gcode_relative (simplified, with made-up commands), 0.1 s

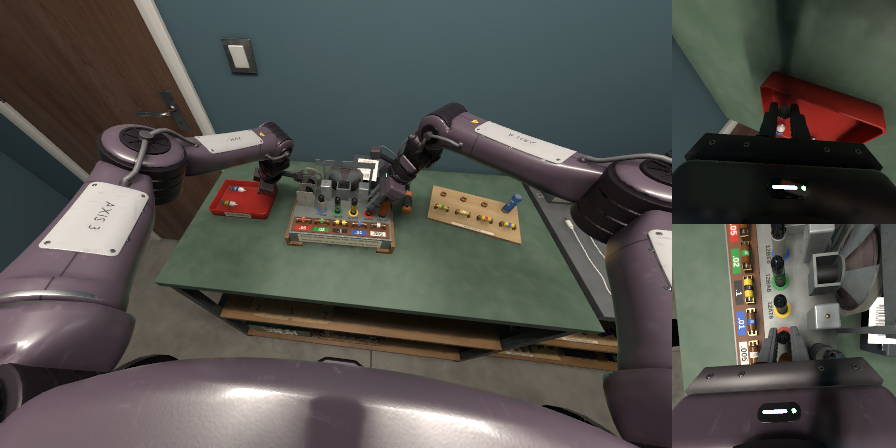R 593 -45 114, -1 47 -88, 100 1 0, 17. L 688 326 40, 31 44 -84, -94 0 -35, 17. Base. Camera 132 9 609, 60 7 -80, 11 -99 0

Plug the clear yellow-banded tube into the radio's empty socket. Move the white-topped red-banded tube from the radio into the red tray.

T1 G91 G1 X-0.7 Y0.2 Z-4.1 A0.0 B0.0 C0.0 S0.2
T2 G91 G1 X-0.2 Y0.3 Z-0.6 A0.0 B0.1 C0.1 S32.1
